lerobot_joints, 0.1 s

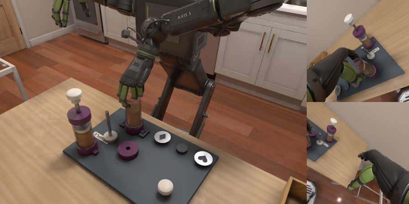R joints 122 60 -74 129 -85 101 -111, 356 -209 323, -1 0 -100, 100 0 -1, 96, tips 15 -12 123, 21 106 124, 4 106 125, -13 107 122, -28 104 102. L joints -53 147 56 125 70 -61 95, 446 101 148, -1 0 -100, -100 4 1, 49, tips 16 -15 124, 24 -78 126, 6 -79 125, -10 -40 64, -21 -40 58. Torso joints 408. Base. Camera 935 500 615, -66 -43 -61, -55 84 0
{"right_j1.pos": 121.8, "right_j2.pos": 60.0, "right_j3.pos": -74.2, "right_j4.pos": 128.9, "right_j5.pos": -84.6, "right_j6.pos": 100.5, "right_j7.pos": -111.0, "right_grip.pos": 100, "right_thumb_x.pos": 15.0, "right_thumb_y.pos": -12.0, "right_thumb_z.pos": 123.1, "right_index_x.pos": 21.1, "right_index_y.pos": 105.6, "right_index_z.pos": 124.2, "right_middle_x.pos": 4.0, "right_middle_y.pos": 106.3, "right_middle_z.pos": 125.3, "right_ring_x.pos": -12.5, "right_ring_y.pos": 106.7, "right_ring_z.pos": 121.6, "right_little_x.pos": -28.1, "right_little_y.pos": 104.4, "right_little_z.pos": 102.2, "left_j1.pos": -52.8, "left_j2.pos": 146.9, "left_j3.pos": 56.2, "left_j4.pos": 124.5, "left_j5.pos": 69.7, "left_j6.pos": -61.3, "left_j7.pos": 94.6, "left_grip.pos": 51, "left_thumb_x.pos": 15.7, "left_thumb_y.pos": -14.9, "left_thumb_z.pos": 124.4, "left_index_x.pos": 23.9, "left_index_y.pos": -78.5, "left_index_z.pos": 125.5, "left_middle_x.pos": 6.1, "left_middle_y.pos": -78.9, "left_middle_z.pos": 125.2, "left_ring_x.pos": -10.0, "left_ring_y.pos": -40.3, "left_ring_z.pos": 64.3, "left_little_x.pos": -21.4, "left_little_y.pos": -39.6, "left_little_z.pos": 57.9, "t1.pos": 407.6, "forward.pos": 0.0, "left.pos": 0.0, "turn_left.pos": 0.0}

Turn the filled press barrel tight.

{"right_j1.pos": 121.8, "right_j2.pos": 60.0, "right_j3.pos": -74.2, "right_j4.pos": 128.9, "right_j5.pos": -84.6, "right_j6.pos": 100.6, "right_j7.pos": -111.0, "right_grip.pos": 100, "right_thumb_x.pos": 14.9, "right_thumb_y.pos": -12.0, "right_thumb_z.pos": 123.1, "right_index_x.pos": 21.1, "right_index_y.pos": 105.6, "right_index_z.pos": 124.3, "right_middle_x.pos": 3.9, "right_middle_y.pos": 106.3, "right_middle_z.pos": 125.3, "right_ring_x.pos": -12.6, "right_ring_y.pos": 106.7, "right_ring_z.pos": 121.6, "right_little_x.pos": -28.2, "right_little_y.pos": 104.3, "right_little_z.pos": 102.2, "left_j1.pos": -51.2, "left_j2.pos": 141.5, "left_j3.pos": 52.6, "left_j4.pos": 124.2, "left_j5.pos": 71.4, "left_j6.pos": -46.9, "left_j7.pos": 72.7, "left_grip.pos": 34, "left_thumb_x.pos": 17.7, "left_thumb_y.pos": -46.9, "left_thumb_z.pos": 116.4, "left_index_x.pos": 21.9, "left_index_y.pos": -60.5, "left_index_z.pos": 122.5, "left_middle_x.pos": 6.1, "left_middle_y.pos": -61.9, "left_middle_z.pos": 121.2, "left_ring_x.pos": -9.9, "left_ring_y.pos": -40.3, "left_ring_z.pos": 61.3, "left_little_x.pos": -20.2, "left_little_y.pos": -39.6, "left_little_z.pos": 55.9, "t1.pos": 407.4, "forward.pos": -0.2, "left.pos": 0.1, "turn_left.pos": 0.0}
